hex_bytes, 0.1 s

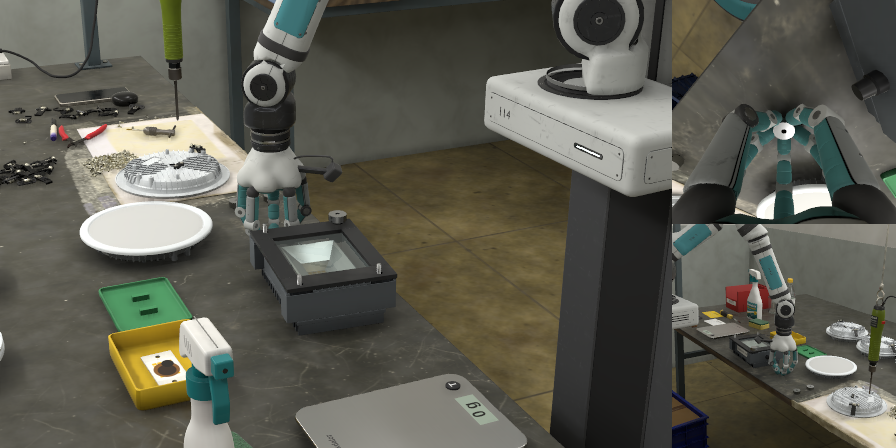R -98 701 1594, 0 100 0, -94 0 -33, 21, tips 0 -18 146, 17 -6 146, 11 15 146, -11 15 147, -18 -6 146. Camera 716, 0 39 92, 100 0 0

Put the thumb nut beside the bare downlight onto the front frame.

8048017B4800800800F67800800800800800800800800800800800800800800800
